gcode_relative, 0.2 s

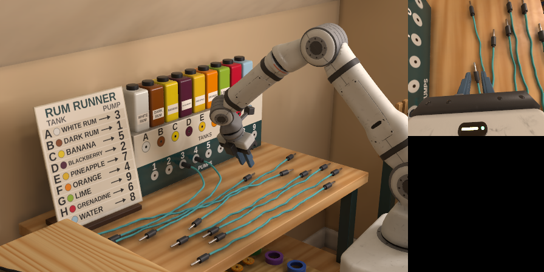R 609 -85 65, -6 -50 -86, -99 10 1, 23. Base. Camera -349 1429 799, 56 -76 -34, -80 -59 -1

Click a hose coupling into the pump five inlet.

G91 G1 X-0.5 Y-0.1 Z-15.6 A0.3 B-0.4 C3.0 S23.2
